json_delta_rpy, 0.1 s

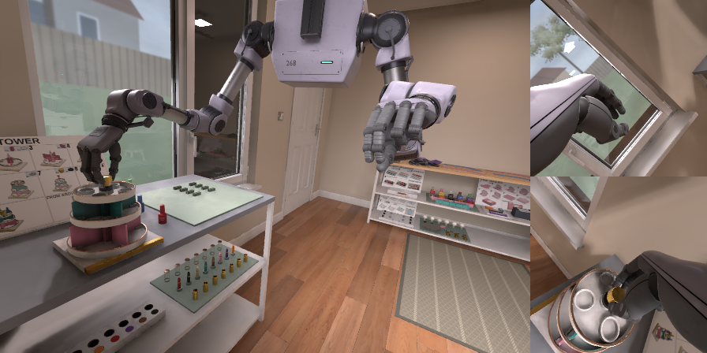R 541 -385 197, -1 1 -100, 98 21 -1, 22, tips 14 28 124, 22 65 125, 5 65 125, -11 40 59, -27 38 53. L 504 258 335, 56 -10 -82, -73 42 -54, 15, tips 15 -32 124, 22 -62 125, 5 -62 125, -11 -40 66, -27 -38 60. Base. Camera 935 255 390, -88 -40 -24, -43 90 8

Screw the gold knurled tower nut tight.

{"right": {"position": {"x": 0.0, "y": -0.6, "z": 0.0}, "rotation": {"roll": 0.0, "pitch": 0.1, "yaw": -12.8}, "grip": 0.08, "thumb": {"thumb_x": -0.1, "thumb_y": -1.0, "thumb_z": 0.5}, "ring": {"ring_x": 0.0, "ring_y": 0.7, "ring_z": -1.1}, "little": {"little_x": -0.1, "little_y": 0.3, "little_z": -1.1}}}
